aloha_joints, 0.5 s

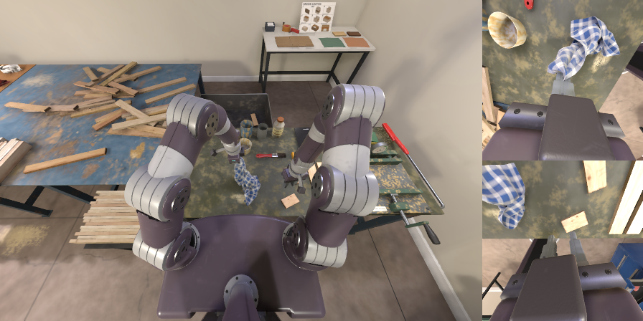R joints 9 29 19 127 4 5 -23, 334 -230 979, 0 1 -100, 19 -98 -1, 28. L joints -23 29 27 96 3 18 -69, 450 23 1003, 14 -7 -99, -99 -2 -14, 2. Torso joints 827. Base. Head 0 57. Camera 13 -1 1689, 54 0 -84, 0 -100 0
[-0.394, 0.512, 0.473, 1.672, 0.047, 0.323, -1.208, 0.02, 0.151, 0.504, 0.332, 2.217, 0.062, 0.092, -0.404, 0.30, 0.827, 0.000, 0.000, 0.000, 0.000, 1.000]

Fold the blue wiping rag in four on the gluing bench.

[-0.379, 0.261, 0.422, 1.795, 0.109, 0.387, -1.274, 0.01, 0.151, 0.503, 0.332, 2.217, 0.061, 0.091, -0.403, 0.30, 0.827, 0.000, 0.000, 0.000, 0.000, 1.000]
